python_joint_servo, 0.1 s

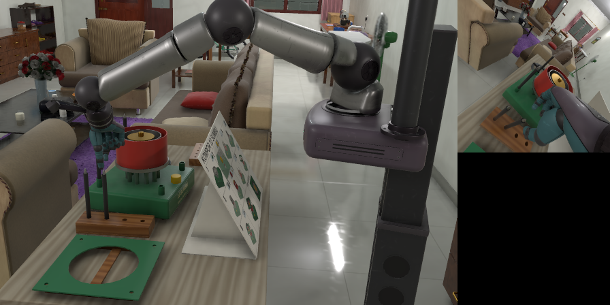R joints -42 72 -35 57 -5 62 101, 662 172 203, 0 -1 -100, 33 -94 1, 24, tips 15 20 125, 15 73 126, 6 43 74, -10 40 66, -21 39 59. Torso joints 857. Base. Camera -3 1185 666, 28 -89 -35, -95 -31 3
arm.servo_j([-0.736, 1.256, -0.603, 0.988, -0.084, 1.078, 1.769])
arm.gripper.move(0.024)
arm.move_thumb(0.015, 0.020, 0.125)
arm.move_index(0.015, 0.073, 0.126)
arm.move_middle(0.006, 0.043, 0.074)
arm.move_ring(-0.010, 0.040, 0.066)
arm.move_little(-0.021, 0.039, 0.059)
torso.move(0.857)
base.move(0.000, 0.000, 0.000)

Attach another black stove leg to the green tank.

arm.servo_j([-0.735, 1.273, -0.599, 0.981, -0.080, 1.069, 1.777])
arm.gripper.move(0.023)
arm.move_thumb(0.016, 0.020, 0.125)
arm.move_index(0.015, 0.074, 0.125)
arm.move_middle(0.006, 0.043, 0.073)
arm.move_ring(-0.010, 0.041, 0.066)
